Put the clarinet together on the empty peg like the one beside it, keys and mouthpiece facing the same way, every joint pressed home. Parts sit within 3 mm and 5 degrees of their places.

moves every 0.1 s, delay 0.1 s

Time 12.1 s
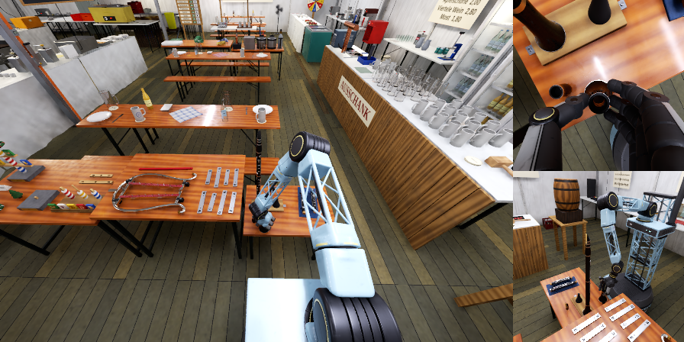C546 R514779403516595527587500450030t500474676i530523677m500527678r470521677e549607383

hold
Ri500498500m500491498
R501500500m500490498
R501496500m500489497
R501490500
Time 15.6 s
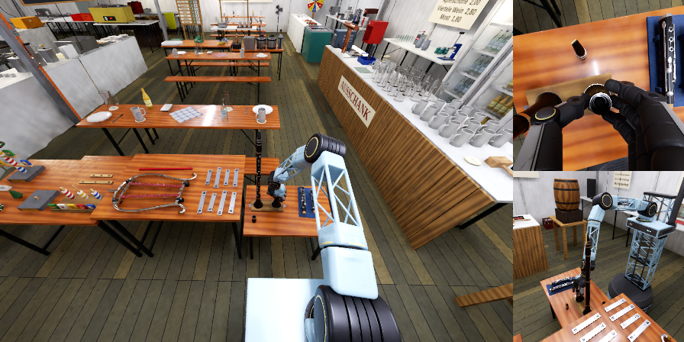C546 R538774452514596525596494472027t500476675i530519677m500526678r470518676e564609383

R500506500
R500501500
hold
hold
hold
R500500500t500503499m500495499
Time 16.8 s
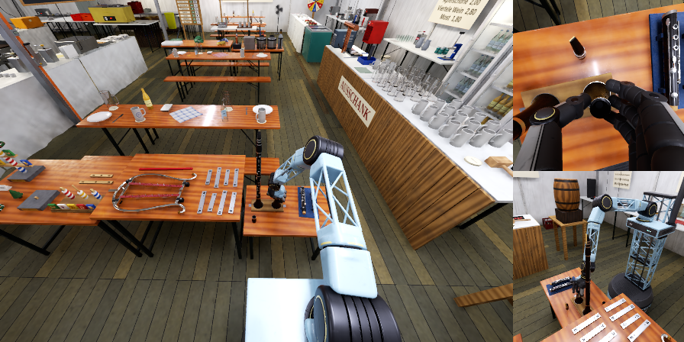C546 R538777452514596525596494472030t500475675i530520677m500527678r470519676e563612383

R499491498t500491500i500511500m500508499r500511501
R498484496t500488500i500514501m500510500r500514502
R499479494m500507500r500512502
R503474493499499500500m500503500
R509473493499498499500t500501500i500500501m500497500r500501500
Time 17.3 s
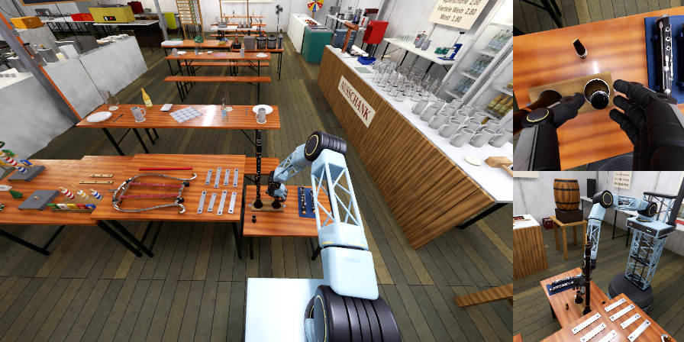C546 R538770450514596525596494472051t500463676i530534678m500537678r470534678e563606382

R520477495498498498500t500502500i500498500
R530484498498497498500i500498500r500498500
R542494502498497497500
R550504505498496497500
R554512509498496496500e527514498
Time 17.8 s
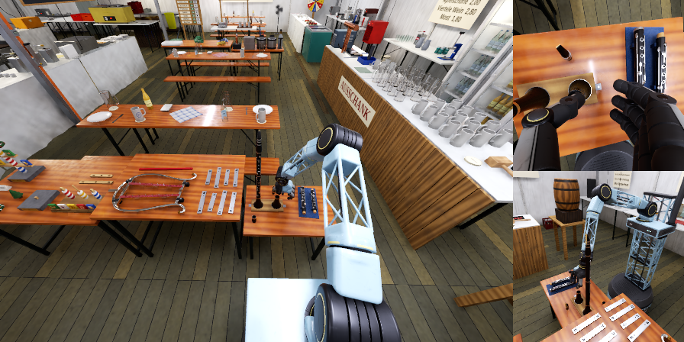C546 R550761449516596524597490477047t500464676i530534678m500534678r470534678e572597379

R556518511498495496500e526521499
R554522511498495496500
R550523511498496496500
R542521510499497497500
R533519507499497498500
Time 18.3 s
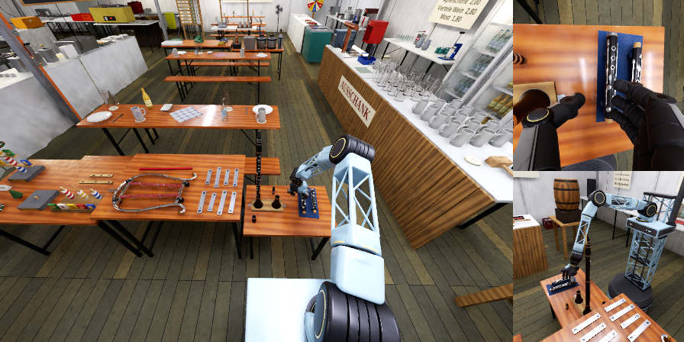C546 R580772454520596521597482486046t500464676i530534678m500534678r470533678e586608378

R522514505500498498500
R514509503
R505504502
R502501500
hold
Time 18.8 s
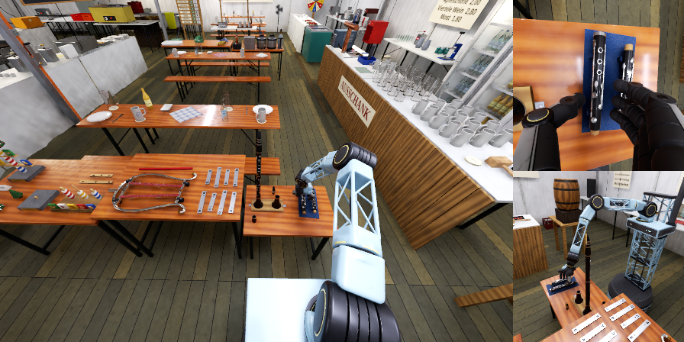C546 R589777456522595521597480488046t500464676i530534678m500534678r470533678e592616377

hold
hold
hold
R500504499
R500508498
R501515497
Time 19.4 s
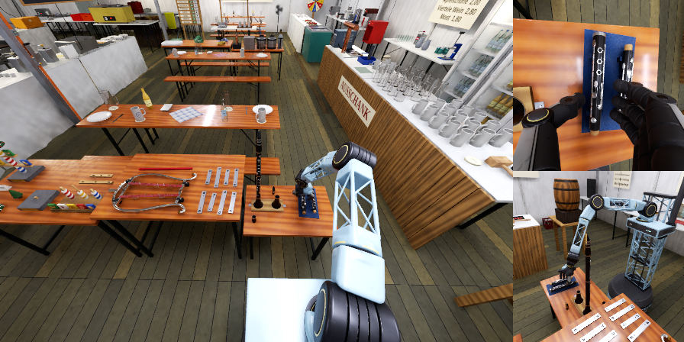C546 R589777456522595521597480488046t500464676i530534678m500534678r470533678e592616377

R502520497500500499500
R503525496
R503526497
R505523498
R504518500t500501500i500498500m500498500r500498500
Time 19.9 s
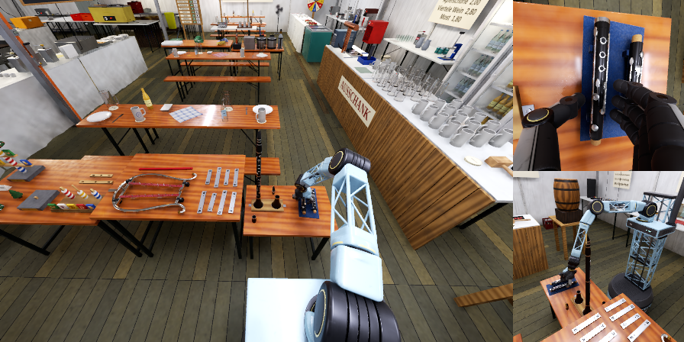C546 R590788454523595521597479488046t500464676i530534678m500534678r470533678e591625378

R503511501t500505500i500495500m500494500r500495500
R501506500t500508500i500491500m500491500r500492500
R501502500t500511500i500489500m500489500r500490500
Rt500511500i500488500m500489500r500489500
Rt500506500i500499500m500495500r500495500
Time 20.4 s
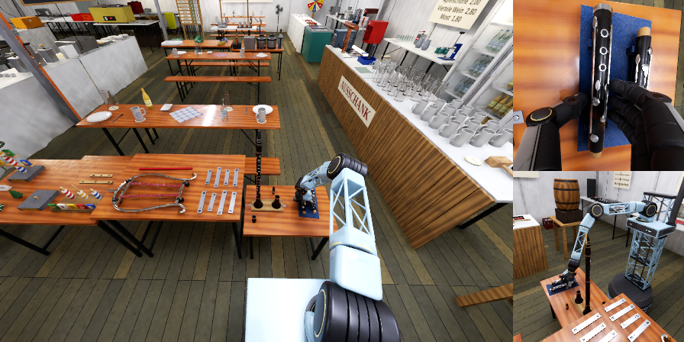C546 R591794454523595521597479488031t500471676i530526678m500526678r470526678e590631378

Rt500499500m500500499r500495500
Rt500517493i500490496m500491496r500492497
Rt500533485i500480493m500481493r500484494
Rt500544475i500474490m500475490r500477490
hold
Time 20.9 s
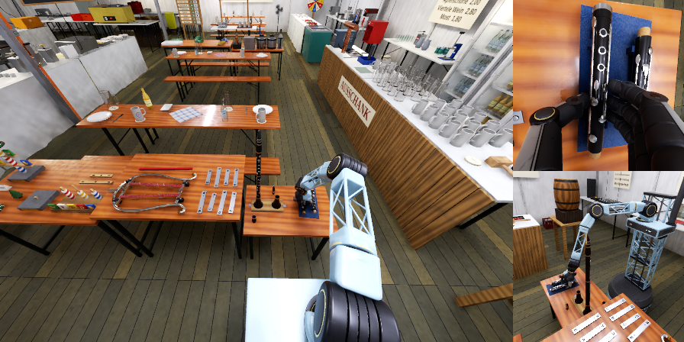C546 R591794454523595521597479488023t500475676i530522678m500521678r470520678e590631378

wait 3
R500498501
hold
R500498500
hold
hold
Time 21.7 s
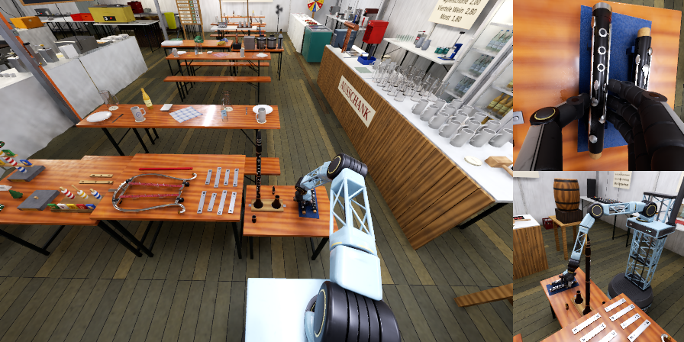C546 R591794454523595521597479488022t500475675i530521678m500521677r470520678e591631378

R500493500
R499487500502500500500
R497479499505500500500e485471504
R495476496507500499500e476465506
R494475496508500499500e480467504
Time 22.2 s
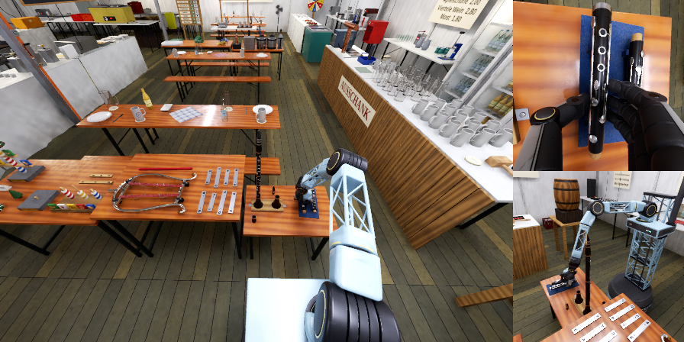C546 R590788454523594525597480487022t500476675i530521678m500521677r470520678e588625379

R495480495508500499500e492475500
R495484495508499500500e508483496
R494483496508499500500e522487492
R494483495510500499500e533494489
R493483494512500499500e543501485
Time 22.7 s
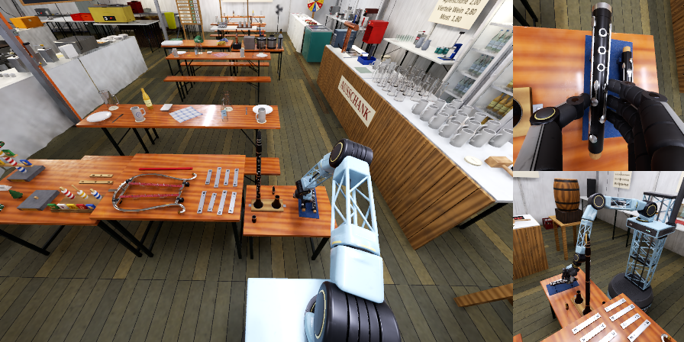C546 R588778452524589539597481485022t500476675i530521678m500521677r470520678e588613378

R491482495514499499500e546507483
R490481495515498499500e540509484
R488481494517498499500e535512485
R485478492520498499500e531515486
R484475491523498499500
